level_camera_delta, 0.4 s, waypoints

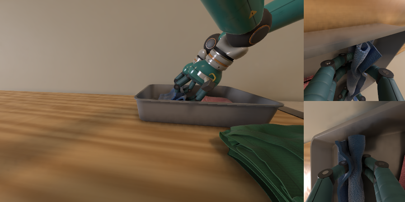R 138 109 539, -40 81 44, 86 50 -14, 2, tips 0 -10 147, 12 8 148, -12 8 147. L 105 110 363, -41 80 44, -85 -51 14, 3, tips 0 14 146, 12 -7 147, -12 -5 147. Base. Head -9 17. Camera 179, 0 30 95, 100 0 0

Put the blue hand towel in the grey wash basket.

R499509505500497502498t500516493i500487495m500488495 L504507503500497502497t500483493i500512495m500512495 B500500500 E500500
